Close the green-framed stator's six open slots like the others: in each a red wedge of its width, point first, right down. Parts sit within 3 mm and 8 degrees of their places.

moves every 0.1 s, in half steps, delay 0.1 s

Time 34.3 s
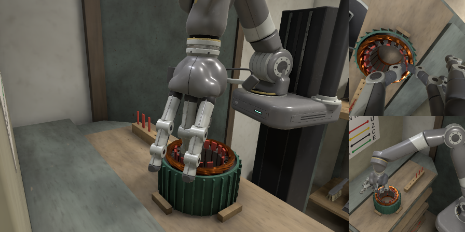C519 R510552354495599491458490410000t500487676i530601674m500509678r470600675e539442446

R500508500499500502500
hold
R500500500
hold
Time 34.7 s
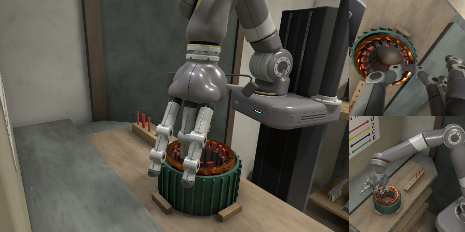C519 R510554354494599491458489410000t500487676i530601674m500509678r470600675e539442446

hold
Rt500505498i500499500m500493497
R500498500t500500499i500499500m500499500
R500496500t500498500i500501500m500501500
Rt500497500m500502500
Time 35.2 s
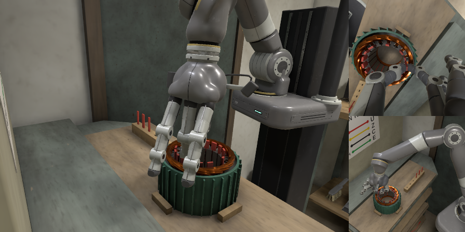C519 R510553354494599491458489410001t500486676i530600674m500511678r470600675e539442446

R500498500t500497500m500504500
R500496500t500494500i500506496m500508500r500507496
R500490500t500495500i500511493m500506500r500514491
R501486503i500512492m500504500r500518488
